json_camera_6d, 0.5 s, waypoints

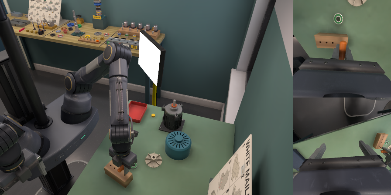R -380 282 716, 0 78 63, 52 -54 66, 110. L -94 306 955, 0 78 63, 79 38 -48, 15. Camera 1751, 0 -78 -63
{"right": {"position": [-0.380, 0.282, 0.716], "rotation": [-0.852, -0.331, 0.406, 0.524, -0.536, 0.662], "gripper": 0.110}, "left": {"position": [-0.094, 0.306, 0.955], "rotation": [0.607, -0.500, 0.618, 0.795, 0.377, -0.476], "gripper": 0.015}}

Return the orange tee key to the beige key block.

{"right": {"position": [-0.380, 0.281, 0.716], "rotation": [-0.852, -0.330, 0.407, 0.524, -0.536, 0.663], "gripper": 0.110}, "left": {"position": [-0.095, 0.308, 0.957], "rotation": [0.597, -0.504, 0.624, 0.802, 0.377, -0.463], "gripper": 0.041}}
